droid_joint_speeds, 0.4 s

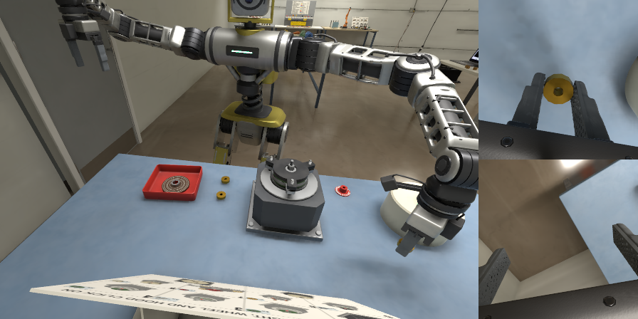R joints 131 80 -103 102 -76 115 -151, 351 -420 332, 0 0 -100, 7 100 0, 110. L joints 92 64 -112 59 102 -73 55, 471 532 79, 0 0 -100, -88 48 0, 29. Torso joints 396. Base. Camera 875 290 498, -77 -29 -57, -37 93 2

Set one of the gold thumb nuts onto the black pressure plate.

[0.00, 0.00, 0.00, 0.00, 0.00, 0.00, 0.00, 0.00, 0.45, 0.12, -0.05, 0.67, -0.15, -0.28, 1.07, 0.82, 0.001, 0.000, 0.000, 0.000]
